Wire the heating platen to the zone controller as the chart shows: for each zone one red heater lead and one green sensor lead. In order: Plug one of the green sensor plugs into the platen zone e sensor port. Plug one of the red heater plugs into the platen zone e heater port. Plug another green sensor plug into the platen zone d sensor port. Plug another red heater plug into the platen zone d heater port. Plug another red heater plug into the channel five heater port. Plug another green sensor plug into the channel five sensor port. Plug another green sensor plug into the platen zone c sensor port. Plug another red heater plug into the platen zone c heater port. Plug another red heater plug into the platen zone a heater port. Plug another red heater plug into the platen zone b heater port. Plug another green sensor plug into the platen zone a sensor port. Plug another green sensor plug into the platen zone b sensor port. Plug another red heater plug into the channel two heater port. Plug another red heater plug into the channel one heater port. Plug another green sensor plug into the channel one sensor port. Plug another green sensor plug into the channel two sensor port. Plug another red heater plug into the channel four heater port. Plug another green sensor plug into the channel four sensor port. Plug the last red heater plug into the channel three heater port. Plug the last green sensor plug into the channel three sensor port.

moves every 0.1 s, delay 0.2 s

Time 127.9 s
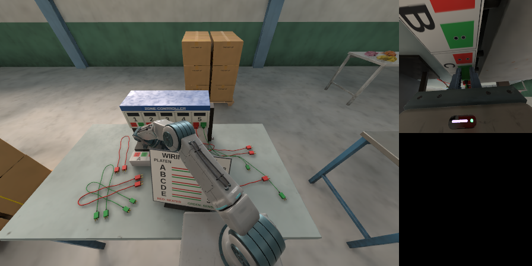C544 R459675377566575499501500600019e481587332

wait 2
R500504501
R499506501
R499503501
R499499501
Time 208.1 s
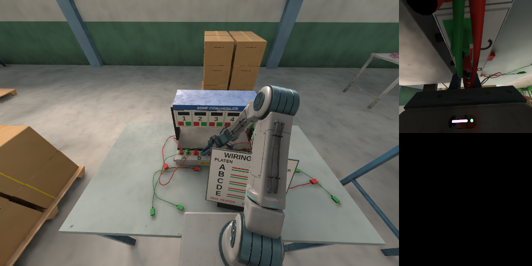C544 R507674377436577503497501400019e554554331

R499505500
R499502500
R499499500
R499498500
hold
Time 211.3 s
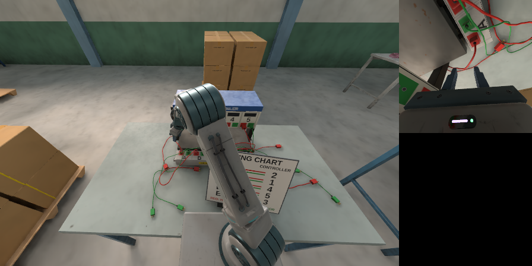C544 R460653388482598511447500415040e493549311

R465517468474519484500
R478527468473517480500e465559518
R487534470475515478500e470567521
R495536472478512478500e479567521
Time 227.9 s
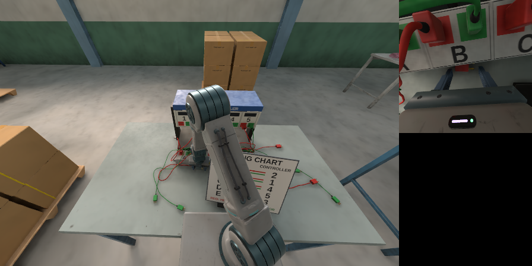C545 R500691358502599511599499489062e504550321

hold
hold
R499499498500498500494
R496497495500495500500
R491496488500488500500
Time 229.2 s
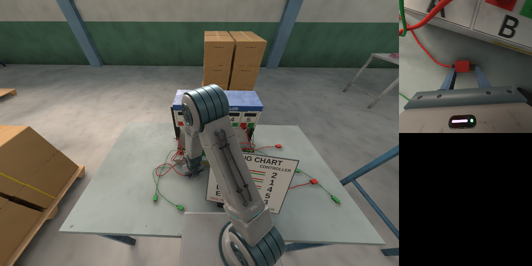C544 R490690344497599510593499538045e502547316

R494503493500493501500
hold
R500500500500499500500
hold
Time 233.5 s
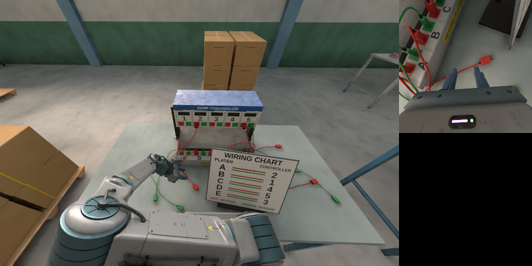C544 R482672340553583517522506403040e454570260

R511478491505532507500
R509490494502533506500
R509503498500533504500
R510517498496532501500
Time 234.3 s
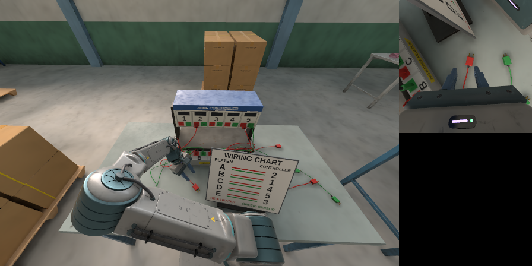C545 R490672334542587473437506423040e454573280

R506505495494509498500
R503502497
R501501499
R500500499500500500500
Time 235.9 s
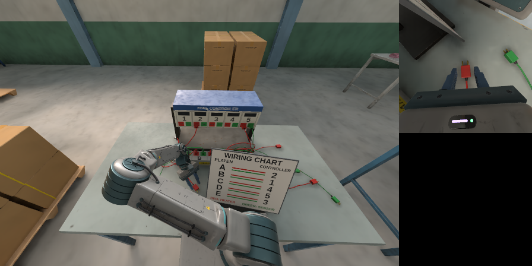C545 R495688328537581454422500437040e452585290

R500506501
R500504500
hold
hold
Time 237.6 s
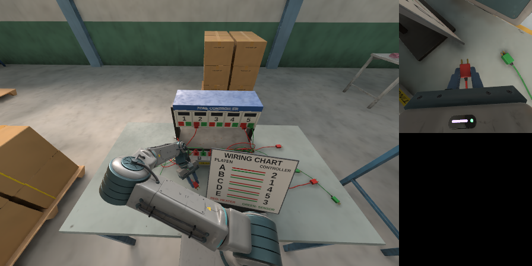C544 R495680328537581455422500437024e453580288

hold
R497492503500495502500
R495481507499488506500
R491469511498478509500e511472486
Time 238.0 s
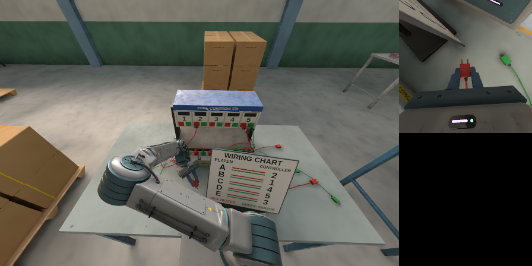C545 R494678329538581455424499435024e454578286

R488460516498471511500e516464482
R486456518498467512500e521460482
R487457519499466512500e524460484
R487461521500466511500e525464486
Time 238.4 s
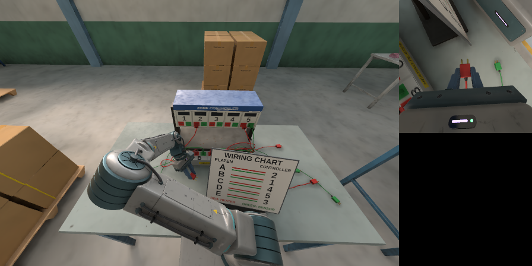C544 R490662335539587469457487411024e461563280

R487465522500466510500e526469489
R488470524501466509500e525473493
R488474527503465508500e524476495
R487480530504465507500e521480498
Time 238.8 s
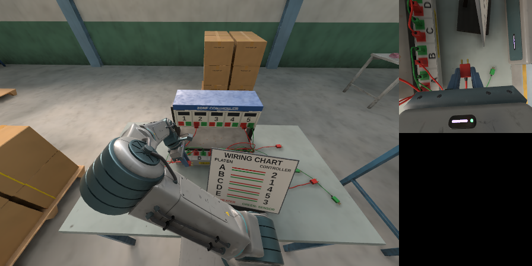C544 R484646345536593489510485402024e472548275

R487484531505465506500
R487487534507465504500
R488489534508465502500
R489491535510466500500
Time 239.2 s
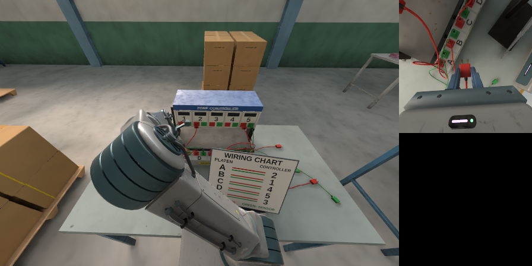C545 R478639359527595514560495420024e481541275

R490492535511466499500
R491494536512466497500
R492495537513467495500
R493497539514471495500
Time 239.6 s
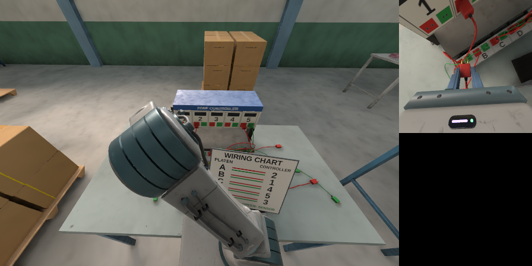C544 R474635375515590540592502461024e486538278

R495500540514476496500
R498504533509485498500
R500506524
R501505515
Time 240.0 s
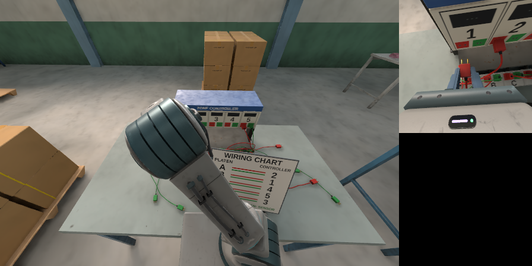C545 R471635391503581559600499496024e488539285

R501503509
R501501504
hold
hold
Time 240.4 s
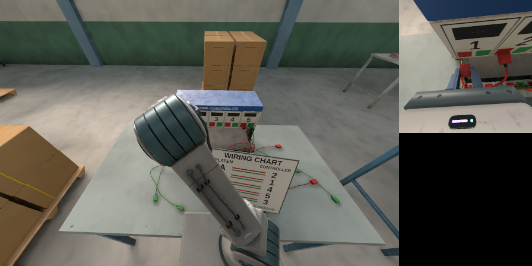C545 R472637395503581559600500496024e488540290

hold
hold
hold
hold
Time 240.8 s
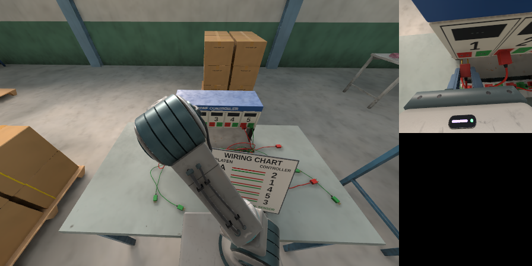C544 R472637395503581559600500496024e488540290

R501499501501500500500
R501499503
R501499504
R500500505
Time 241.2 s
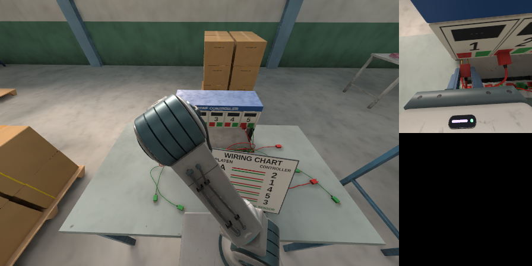C544 R472636396503580560600500496024e487541290

R500500505
R500500505
R501500505
R501500505
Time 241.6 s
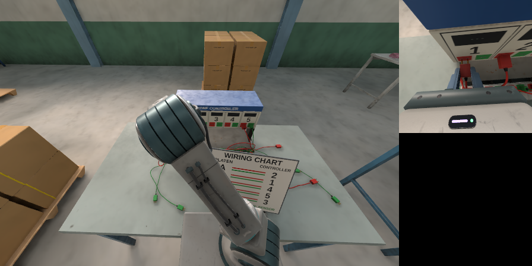C544 R472636398503580560600500496024e487541291

R501499506
R501499507
R501499508
R501499507
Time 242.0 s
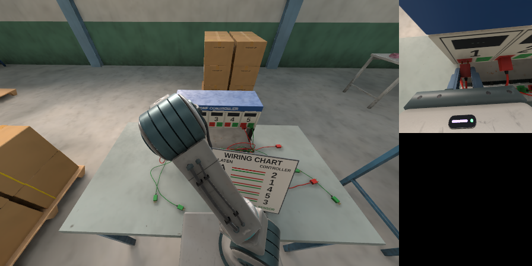C544 R472637400503581559600500496024e488542294

R500499508
R500499510
R500499511
R501499511
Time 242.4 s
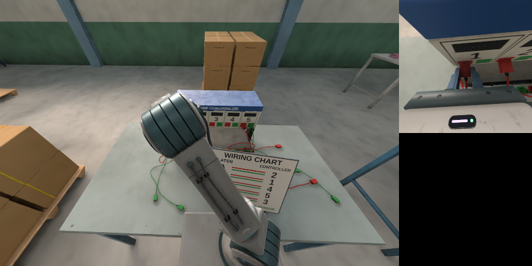C544 R472636402503581558600499496024e488542295

R501499511
R501499513
R501499515
R500501503500500500500
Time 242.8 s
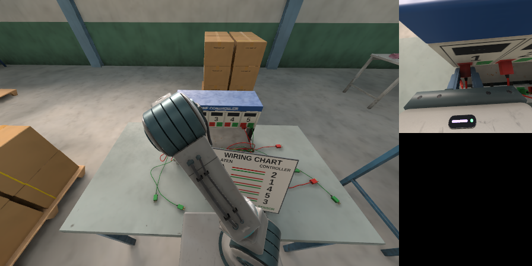C544 R472637403503582558600499496024e488543297

R500500503502500500500
hold
hold
R500500503
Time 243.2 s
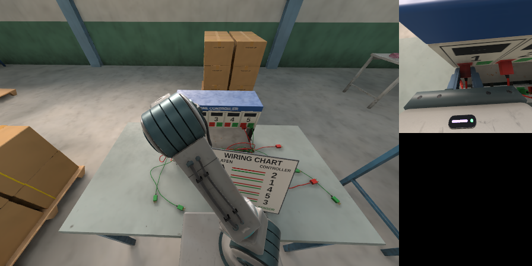C544 R472637402503581558600499496024e488542296

hold
hold
R500499506502500501500
R500499508
R500499505
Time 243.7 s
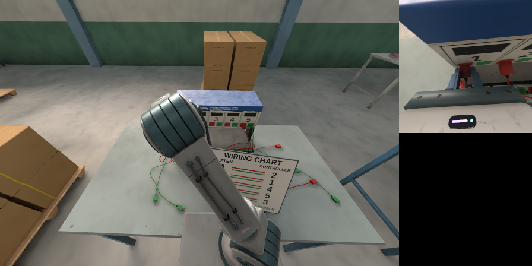C544 R472637402503581558600500496024e488543295

R500499501
R500499500
hold
hold
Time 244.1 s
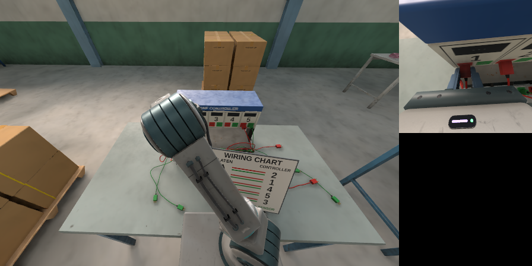C545 R472637402503581559600500496024e488542294

R500499500501500500510
hold
hold
hold
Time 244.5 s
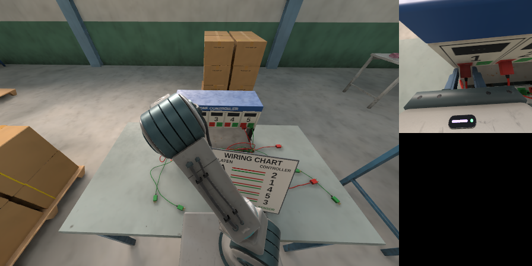C544 R472636402503580560600500496034e488542294

R500498499
R500494496
R500487492
R500478488
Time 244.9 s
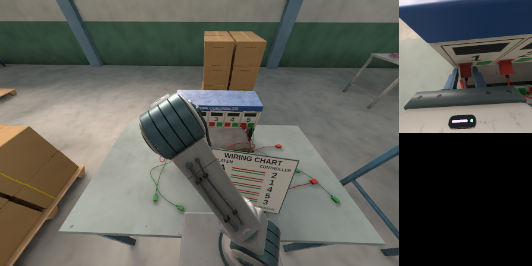C545 R472635401503580560600500496034e488542293

R497477486501497499500
R493484486503491497500
R486495487506484495500
R479505488510475493500
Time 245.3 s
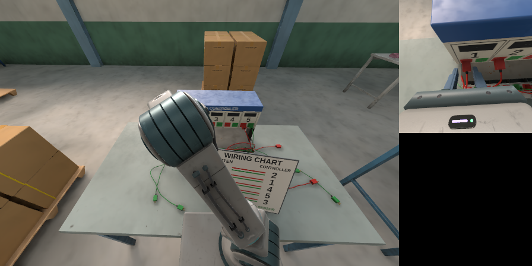C544 R470627395500579562600498502034e491537286

R474511488512469492500
R472514485512468491500
R471514482511468491500
R471514479511467491500
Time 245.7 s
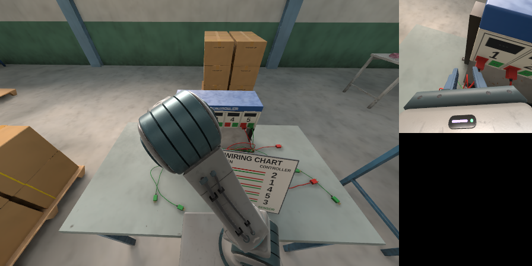C545 R460631390481569570589483541034e492536283

R473514477510466492500
R474515474509466492500
R475515471508466492500
R475516468506466492500
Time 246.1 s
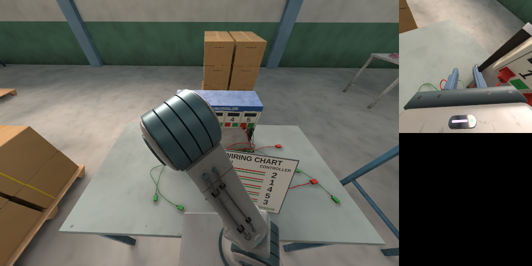C545 R447637380455563563555464575034e493536286

R477517466505465492500e501503512
R479517465504465492500e499505511
R480518463503465492500e498506512
R484518462501465492500e497507512
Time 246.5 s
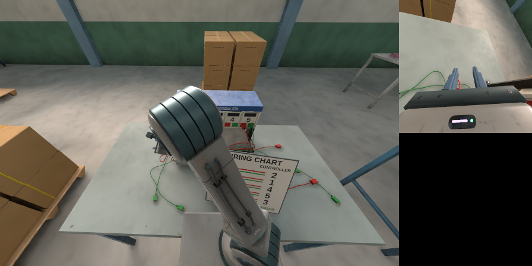C544 R437644365436565540506452588034e493537290

R487518461500465492500e494508511
R489519461499465491500e490509510
R491519461498465490500e486512508
R496520462496466490500e483514506
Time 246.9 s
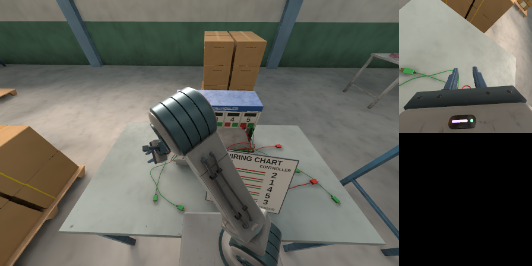C544 R430652347432574504455454576034e491540295

R502521463495466489500
R507523466495467487500
R511525469494467486500
R515526472493468485500
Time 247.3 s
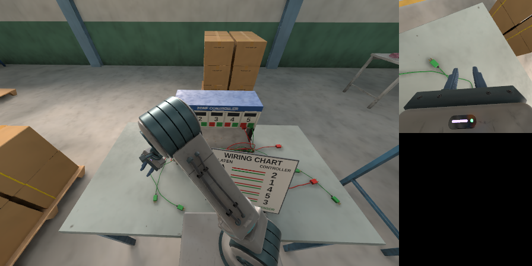C545 R430662331453583468416470545034e483547297

R518526476493470485500
R518524481493473486500
R516519486494478489500
R511513492496486493500
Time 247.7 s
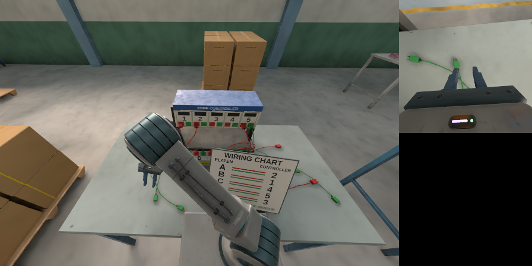C544 R437673321492584446400493504034e471559299

R507507496498492496500
R503503498499497498500
hold
hold
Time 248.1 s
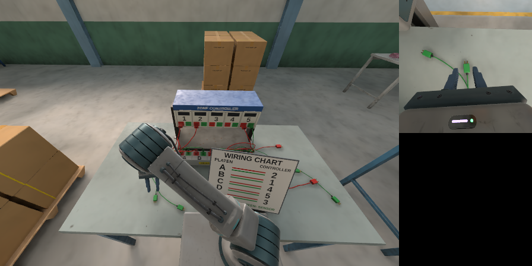C544 R441676318506582443401500490034e467565300

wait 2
R500504498500500500503
R500510496
R500515495500499500500
R500518494
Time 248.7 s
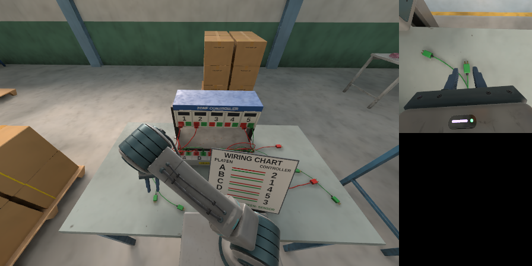C544 R440679317506581442401500490037e466566300

R500517494
R500513495
R500511497
R500510499
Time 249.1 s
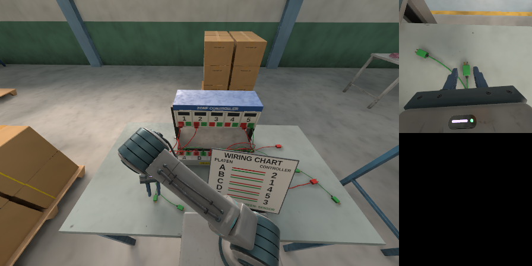C544 R440685315507581442401500489037e464570301

R500509500
R500509500
R500507500
R500504500
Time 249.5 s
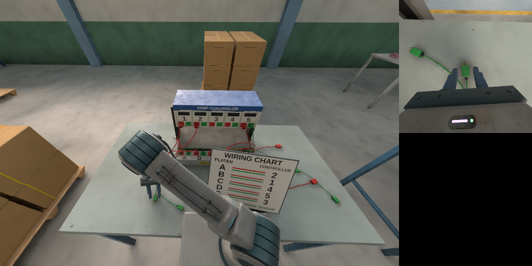C545 R440689315507582442401500489037e463572302

hold
R501501500500500500463
hold
hold
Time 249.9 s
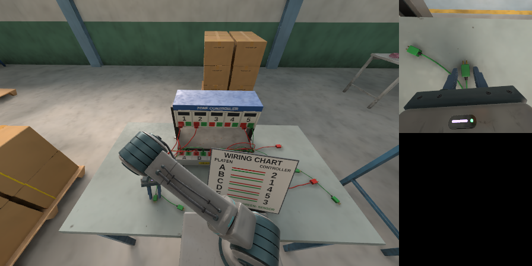C544 R440691315507582442401500489036e463573302

hold
hold
R500497499
R500493499
R500486500
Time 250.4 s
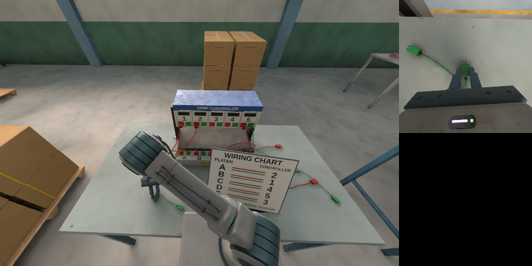C544 R440691315507581442401500489019e463573302

R500480500
R500478500
R501480500
R501488500
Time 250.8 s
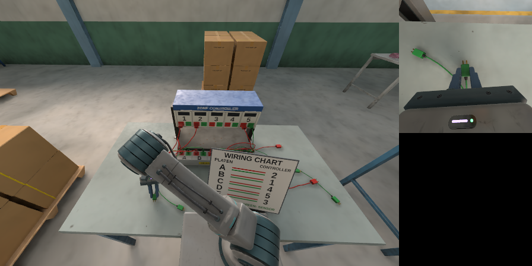C545 R440684315506582443401500489019e465567300

R500496500499500500500
hold
R500500500
hold
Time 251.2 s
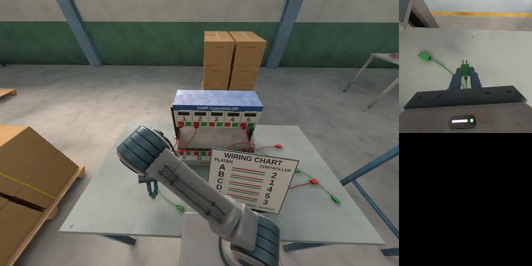C544 R440680315507581442401500489019e466566299

R500499500501501500500
R498492504502506502500
R497484508504512503500
R496474515506521505500
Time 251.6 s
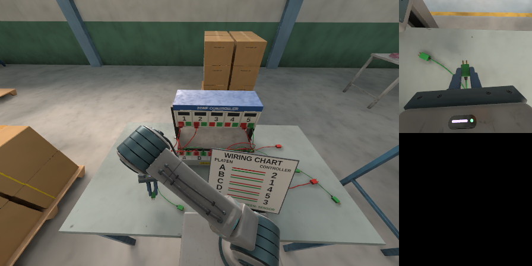C544 R440678315504582443400499493019e467564299

R495467521508529507500
R498464525507534508500
R500466526506535509500
R503470529504535509500e529473491
